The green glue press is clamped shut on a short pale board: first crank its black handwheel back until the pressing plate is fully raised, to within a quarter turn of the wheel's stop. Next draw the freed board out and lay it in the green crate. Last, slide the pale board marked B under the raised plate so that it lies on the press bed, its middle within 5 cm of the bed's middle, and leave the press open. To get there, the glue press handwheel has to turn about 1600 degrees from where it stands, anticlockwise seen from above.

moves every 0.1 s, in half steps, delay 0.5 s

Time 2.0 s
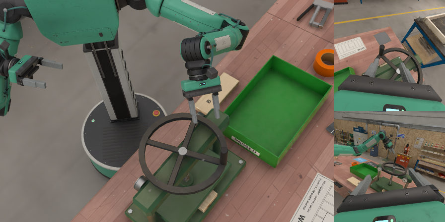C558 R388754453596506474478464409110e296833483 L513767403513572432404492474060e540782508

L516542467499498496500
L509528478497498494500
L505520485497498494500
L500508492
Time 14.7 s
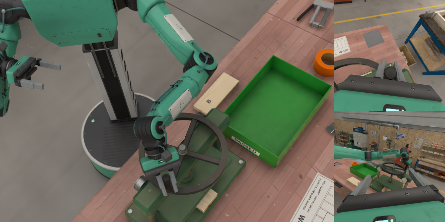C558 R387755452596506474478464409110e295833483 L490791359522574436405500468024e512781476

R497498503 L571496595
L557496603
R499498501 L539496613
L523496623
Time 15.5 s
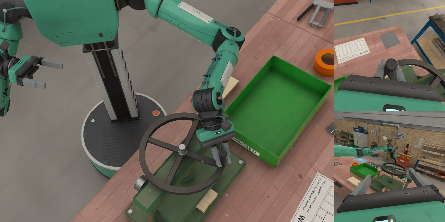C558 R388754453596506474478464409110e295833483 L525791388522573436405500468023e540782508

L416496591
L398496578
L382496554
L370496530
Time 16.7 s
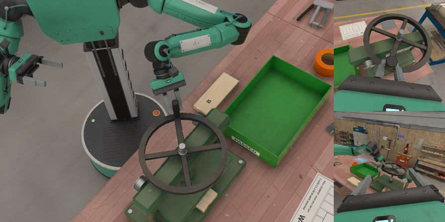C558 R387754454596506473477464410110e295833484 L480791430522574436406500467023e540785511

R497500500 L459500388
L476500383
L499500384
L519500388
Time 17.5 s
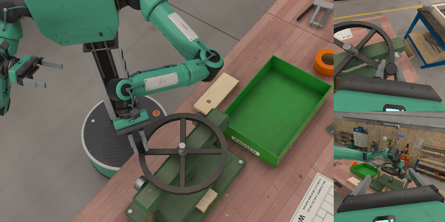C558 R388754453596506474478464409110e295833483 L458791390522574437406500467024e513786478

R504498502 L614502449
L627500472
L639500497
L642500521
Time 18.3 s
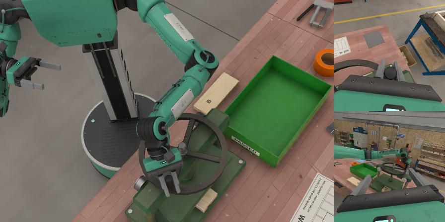C558 R387755452596506474478464409110e295832483 L493791359522574436405500467024e513780477

R496498501 L564496599
L551496608
R500498503 L532496617
L515496622
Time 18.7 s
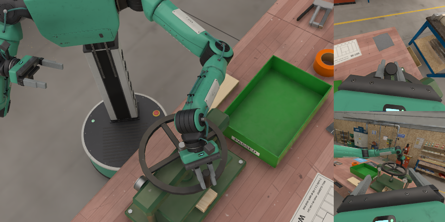C558 R388754453596506474478464409110e295832483 L515791369522574436406500467024e528781490

R498498507 L492496624
L472496621
L449496613
L431496602
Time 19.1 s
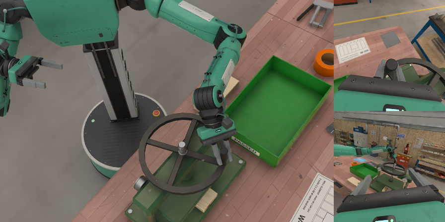C558 R388754453596506474478464409110e295832483 L526791390522573436405500468023e541781511

L409496587
L394496571
R492500500 L379494549
R489500497 L367494524
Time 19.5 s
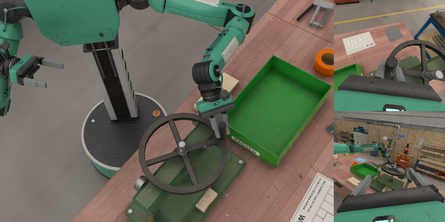C558 R388754453596506474478464409110e295832483 L523791414523573436406500467024e550777530

L360496498
L365496474
L390498463
L425498463
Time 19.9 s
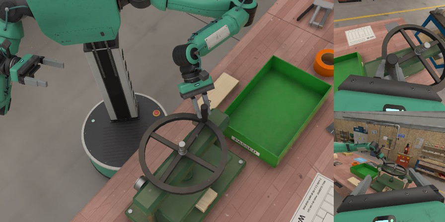C558 R389754454596507474478464410110e295833483 L506791431524574437407500464024e550777532

R504500502 L466498477
hold
hold
L503498497
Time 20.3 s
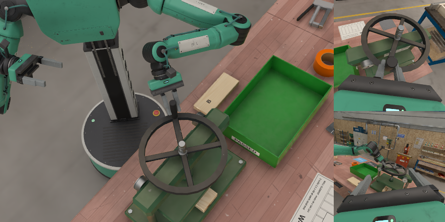C558 R387754453596506473477464410110e295833484 L479791430522574436405500467023e541784511

hold
L499498499
L496498501499500499526
hold
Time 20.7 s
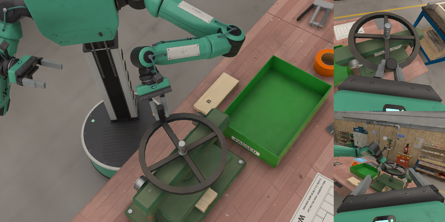C558 R388754453596506474478464409110e295832483 L475791428522574436405500468024e538785506

hold
R497498503
hold
L498498504
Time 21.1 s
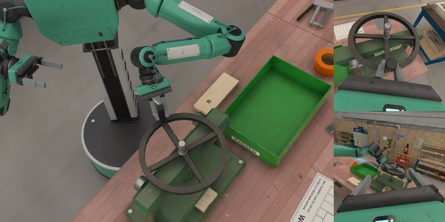C558 R388754453596506474478464409110e295832483 L475791427522574436405500468039e538785506

hold
hold
hold
hold
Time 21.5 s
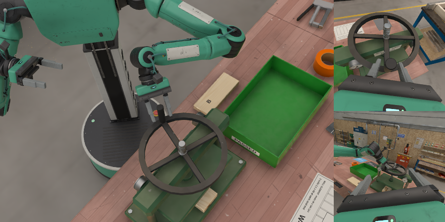C558 R388754453596506474478464409110e295832483 L474791427522573436405500468050e537785505

R498498504
L498496504
hold
L498496504
L497496503
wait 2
L490500525
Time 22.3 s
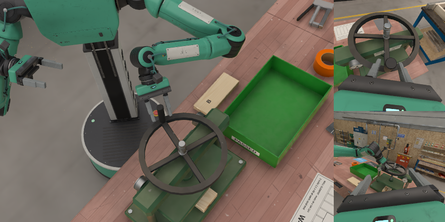C558 R388754453596506474478464409110e295832483 L474791428522573436405500468050e538785506

L484506547501500501500
L478526564504496502500
L473552565504494502540
L476578541504490502540
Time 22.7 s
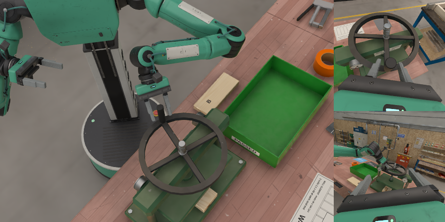C558 R388754453596506474478464409110e295832483 L474791428522573436405500468050e537785505

L484596512503486500540
L486604491499484499532
L487602482494482497500
L487598480490478495500
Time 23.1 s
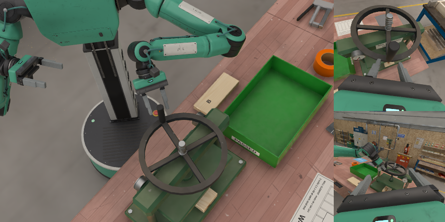C558 R388754453596506474478464409110e295832483 L470797439523575438406500466056e538788507

L485598481487476495500
L485598481488476492500
L485598478489476491500
L490596471490476493500
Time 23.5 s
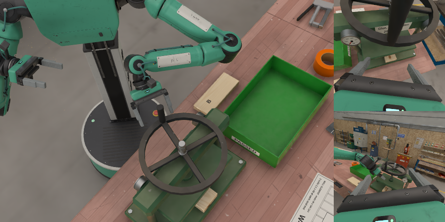C558 R388754453596506474478464409110e295832483 L467819438531574440411500455110e534798507

L496596469493476495500
L504590463500478500500
L512580459504480504500
L516560464505486506500
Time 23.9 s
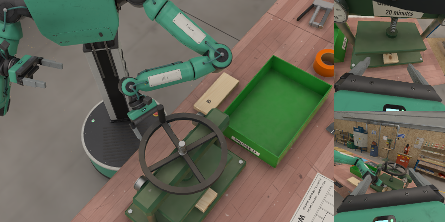C558 R388754453596506474478464409110e295832483 L464843433547566442422500437110e524811504

L514540474505492509500
L508518488
hold
hold
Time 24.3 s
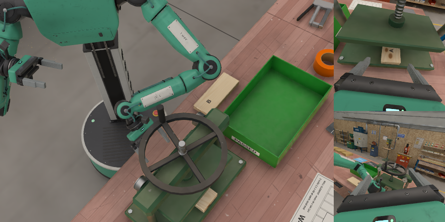C558 R388754453596506474478464409110e295832483 L465862424556567450433500426110e515820501

hold
hold
hold
L501498501
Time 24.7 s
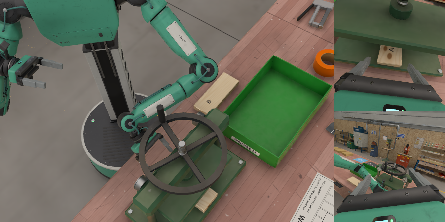C558 R388754453596506474478464409110e295832483 L467866421555569453435500424110e513822501

L503498500
hold
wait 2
L513506488
L528516474500498500500
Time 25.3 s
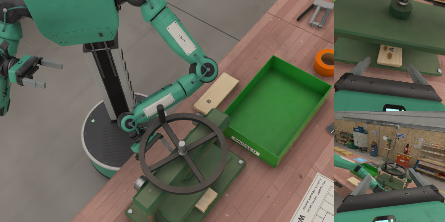C558 R388754453596506474478464409110e295832483 L467866421555569453435500424110e513821501

L538530465
L541538462500498500500
L537536469
L528530477
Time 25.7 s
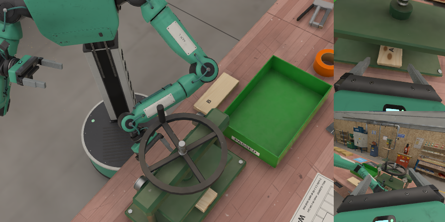C558 R388754453596506474478464409110e295832483 L469867419555569453435500424110e513821501

L519522485500500500500
L514516492
L507508496
hold
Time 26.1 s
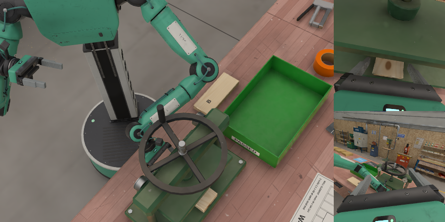C558 R388754453596506474478464409110e295832483 L477874412555569454436500423110e513821501

L499498501
L499498501500500500460
L500498503500500500460
L500498503500500500460
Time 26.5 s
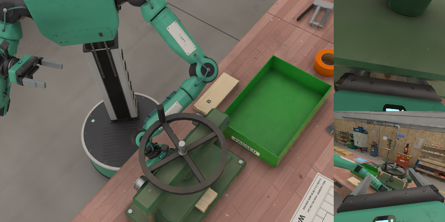C558 R388754453596506474478464409110e295832483 L480878409555569454436500423110e513822501

L500498503500500500490
L500498503500500500490
L499498501500500500490
hold
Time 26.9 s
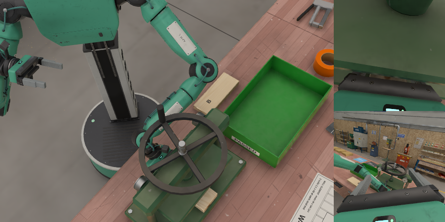C558 R388754453596506474478464409110e295832483 L480879409555569454436500423090e513822501

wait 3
L500498503
hold
L498498504
hold
hold
L499498501
hold
L497496503
L491490514500502500500
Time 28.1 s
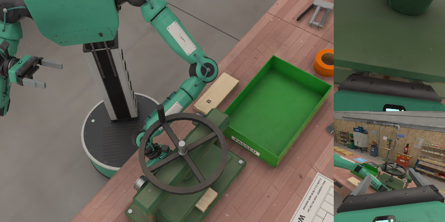C558 R388754453596506474478464409110e295832483 L480879409555570454436500423090e513822501

L483484526500506500500
L478476547499512499500
L475470570499520499500e540484531
L481468588499528499500
L490472599499532499500
L500478603500534500500
L510482602500536500500
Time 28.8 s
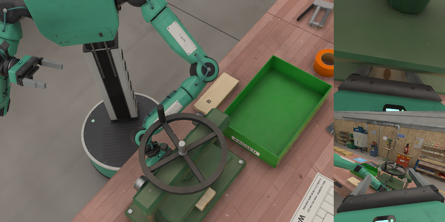C558 R388754453596506474478464409110e295832483 L477877413553570453434500425090e516821503

L521488603500534500500
L530490600499534499500
L538494598497532500500
L543496597500530500500
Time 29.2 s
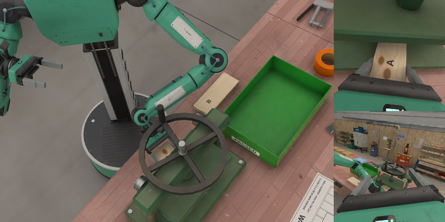C558 R388754453596506474478464409110e295832483 L474871432542570442419500441090e529815516

L549496594500528500500
L551496591500528500500
L554498589499526499500
L557496589499524499500
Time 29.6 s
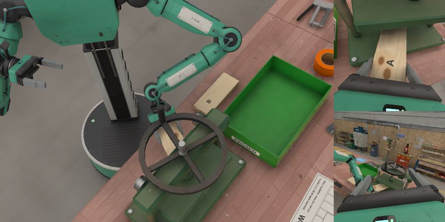C558 R388754453596506474478464409110e295832483 L479869453526569433407500464090e544801536

L557494589500524500500
L559490584500522500500
L558482580500518500500
L552474574499514499500
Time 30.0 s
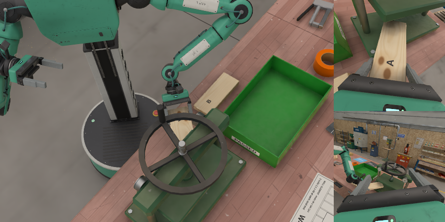C558 R388754453596506474478464409110e295832483 L492869475509570429401500488090e553779554

L540472558497510500500
L527474538e489454526
L513482518500502500500
hold
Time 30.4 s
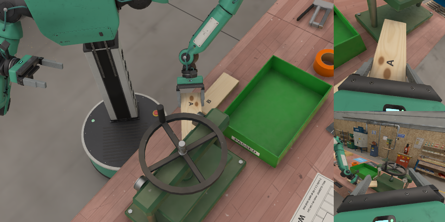C558 R388754453596506474478464409110e295832483 L505868493496570429400499505090e553756566

hold
L497498500497500500500
hold
hold
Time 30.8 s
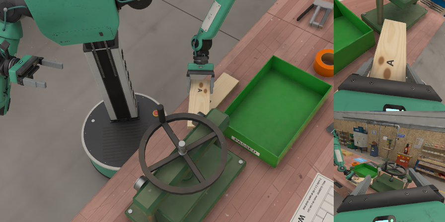C558 R388754453596506474478464409110e295832483 L511864502493570429400499509090e551744571

L497496503497500500500
hold
L504488504
L519472512497500500500
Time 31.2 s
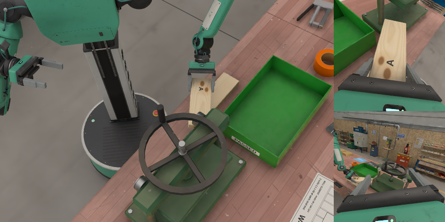C558 R388754453596506474478464409110e295832483 L511864502493570429400499510090e551744571

L541458512497498500500
L565452505496498498500
L585458495
L597472487496502501500
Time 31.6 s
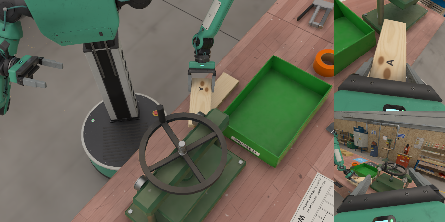C558 R388754453596506474478464409110e295832483 L511863502492570429400499510090e551744571

L601484483
L603494484497504500500
L601500483499506499500
L598504480499506499500
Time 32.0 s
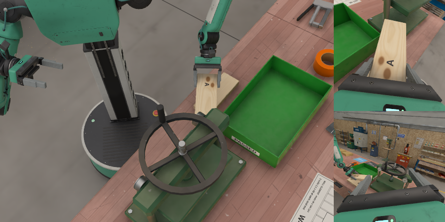C558 R388754453596506474478464409110e295832483 L525854503493569428400500510090e547732578

L597510478499506499500
L598514480497506500500
L596522480497508500500
L593532477499508499500
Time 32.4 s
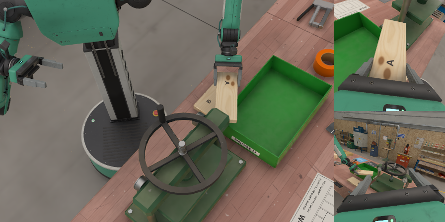C558 R388754453596506474478464409110e295832483 L548853499490568427401500513090e547730576

L585546474500506500500
L573558473497504500500
L558570474497504500500
L539580475
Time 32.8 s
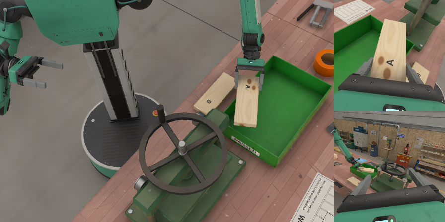C558 R388754453596506474478464409110e295832483 L567856495486568428402500518090e550737567

L524576478499502499500
L508562485
L499544490
L496532496
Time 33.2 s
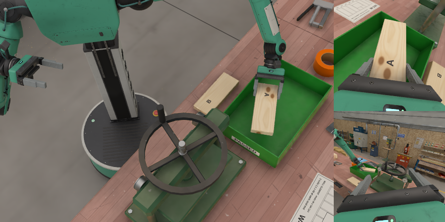C558 R388754453596507474478464409110e295832483 L584868489482568429403499523090e554756562

L497518500
hold
hold
hold
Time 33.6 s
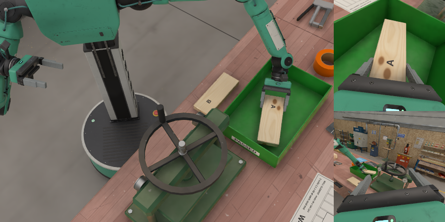C558 R388754453596507474478464409110e295832483 L589884485481568429403499525090e553774560

hold
L496498501501500501520
hold
hold
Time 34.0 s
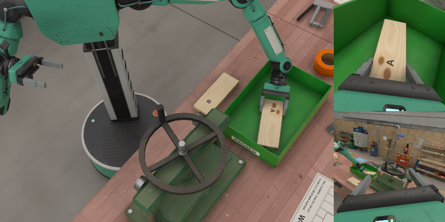C558 R388754453596506474478464409110e295832483 L589887484482568429403500525090e553778560

hold
hold
hold
hold
hold
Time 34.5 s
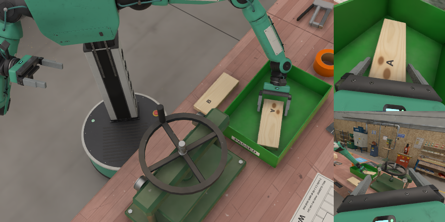C558 R388754453596506474478464409110e295832483 L589888484482568429403500525110e553778560

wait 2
L497482506
L498464513
L499442523500502500500
L495426530500504500500
L484410539500508500500
L470406550500514500500
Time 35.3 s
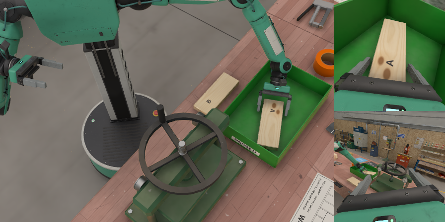C558 R388754453596506474478464409110e295832483 L589887484481568429403499525110e553776560

L446422563500520500500
L425446572499526501500
L417466582499528501500e488442511
L419480586501526501500
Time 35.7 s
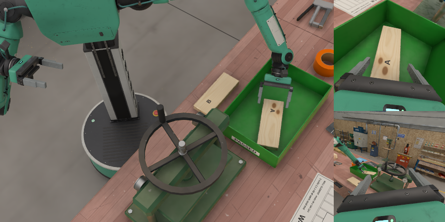C558 R388754453596506474478464409110e295832483 L587869492479568430404500529110e554759561

L423486593501522501500
L427492598500520500500
L432504598500518500500
L437520594503518500500
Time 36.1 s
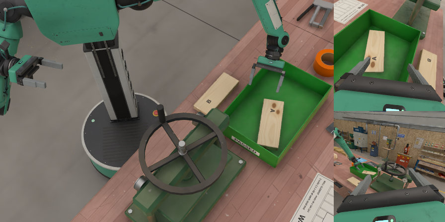C558 R388754453596506474478464409110e295833483 L572859507467568435411500545110e551741563

L446548580503516500500
L455570560500514500500
L473568536500510500500
L485552516500506500500
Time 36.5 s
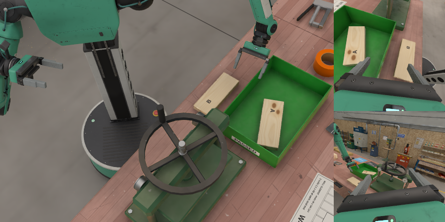C558 R388754453596506474478464409110e295832483 L559859525460569439417500556110e549733564

L491528505
hold
hold
hold
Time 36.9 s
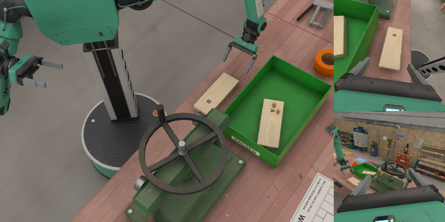C558 R388754453596507474478464409110e295832483 L550873538454569445423500564110e552743564

L500498503
hold
hold
hold
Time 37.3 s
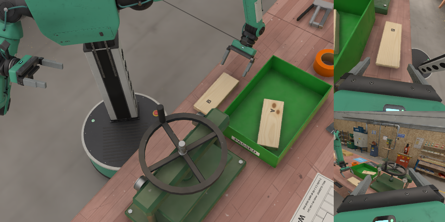C558 R388754453596506474478464409110e295832483 L550875538453569445424500564110e552747564

L486508488
L477522472
L466536460
L464544457
L467540465
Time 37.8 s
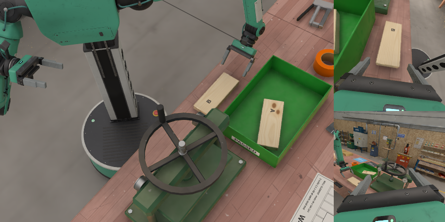C558 R388754453596506474478464409110e295832483 L550875538453569445424500565110e552747564

L474530475
L481522482
L485516487
L489508494
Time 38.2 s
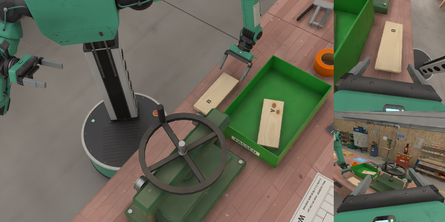C558 R388754453596506474478464409110e295832483 L545881531453569445424500565110e553753564

L494502500
hold
L500498503500500500460
L499498501500500500460
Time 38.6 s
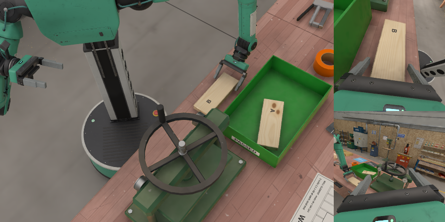C558 R388754453596506474478464409110e295832483 L540888526453569445424500564110e554758563

L499498501500500500460
L499498501500500500460
L499498501500500500490
L497498503500500500490
